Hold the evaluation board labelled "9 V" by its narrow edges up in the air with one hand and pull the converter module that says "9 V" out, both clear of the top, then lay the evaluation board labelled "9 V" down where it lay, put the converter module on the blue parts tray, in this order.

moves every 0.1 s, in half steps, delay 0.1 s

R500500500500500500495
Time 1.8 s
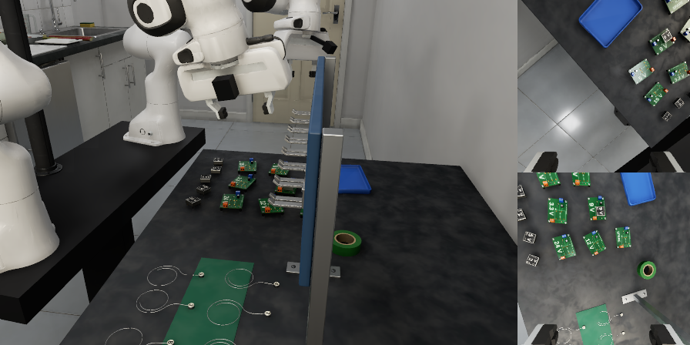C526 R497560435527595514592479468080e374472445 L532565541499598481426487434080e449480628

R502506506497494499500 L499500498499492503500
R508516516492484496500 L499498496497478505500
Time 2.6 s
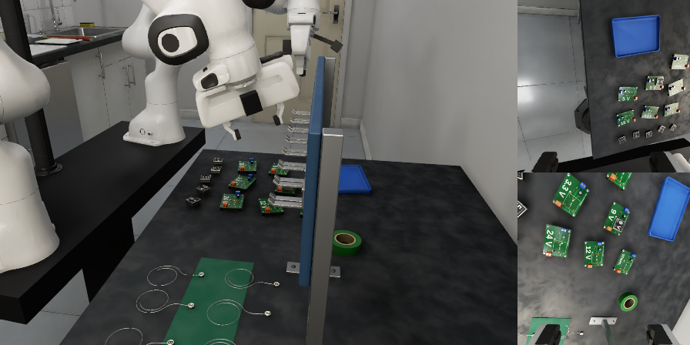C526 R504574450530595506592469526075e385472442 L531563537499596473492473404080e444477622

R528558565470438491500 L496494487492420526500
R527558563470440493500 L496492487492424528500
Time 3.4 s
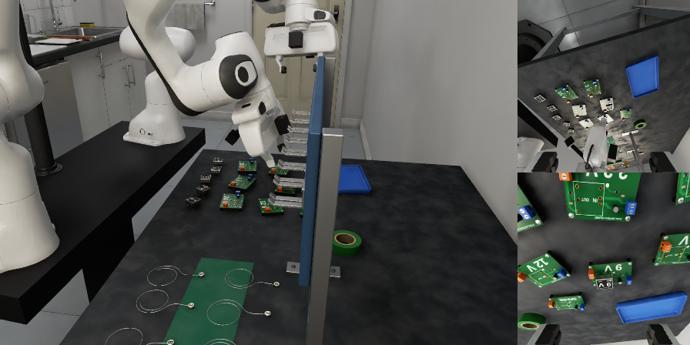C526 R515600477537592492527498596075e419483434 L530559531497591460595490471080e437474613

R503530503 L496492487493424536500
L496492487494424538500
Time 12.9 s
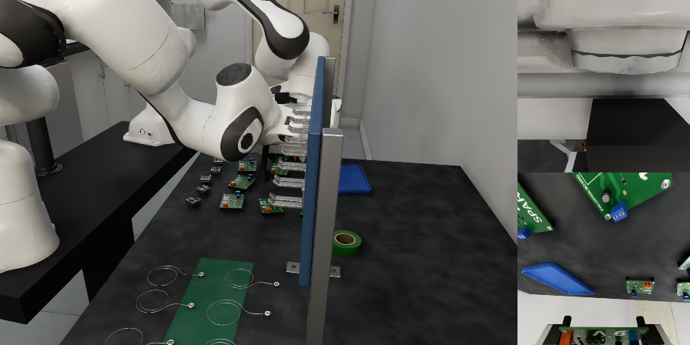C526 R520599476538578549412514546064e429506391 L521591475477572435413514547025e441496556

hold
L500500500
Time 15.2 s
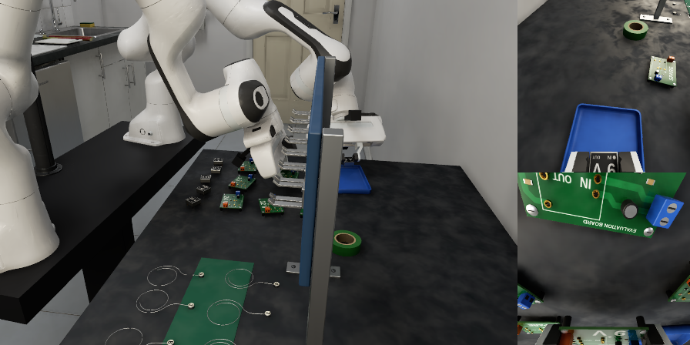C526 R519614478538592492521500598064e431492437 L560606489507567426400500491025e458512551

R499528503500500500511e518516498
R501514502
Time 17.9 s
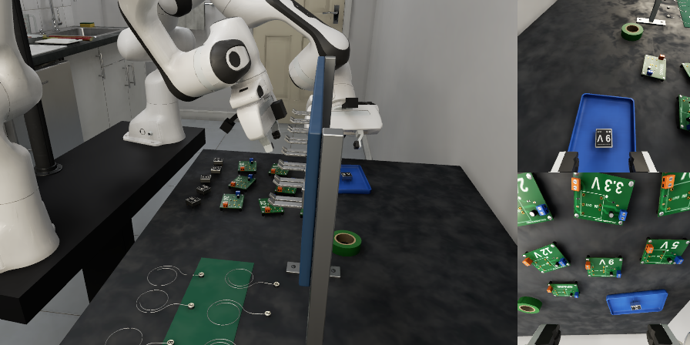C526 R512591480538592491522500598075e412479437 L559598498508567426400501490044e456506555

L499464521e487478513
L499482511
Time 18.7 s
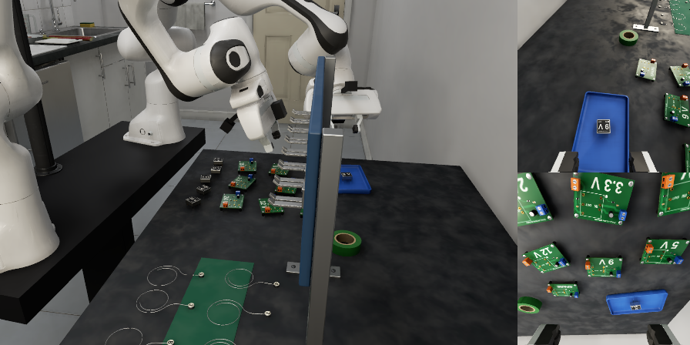C526 R512592480538592491522500598075e412479437 L559591502507567426400500490044e453500558

hold
hold
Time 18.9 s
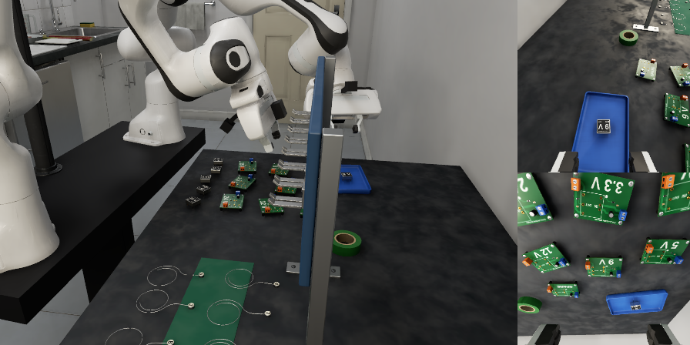C526 R512591480538592491522500598075e412479437 L559591502507567426400500490044e453500558

hold
hold
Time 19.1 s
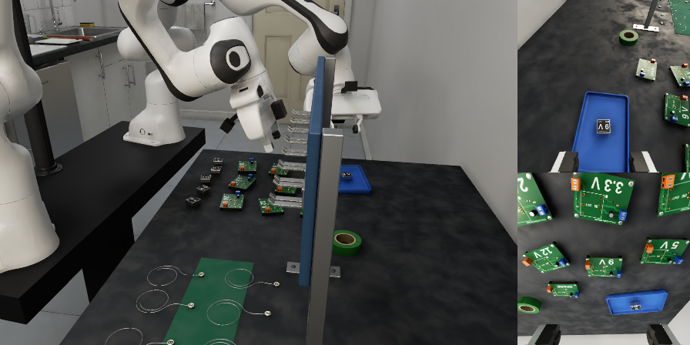C526 R512591480538592491522500598075e412479437 L559591502507567426400500490044e453500558

done
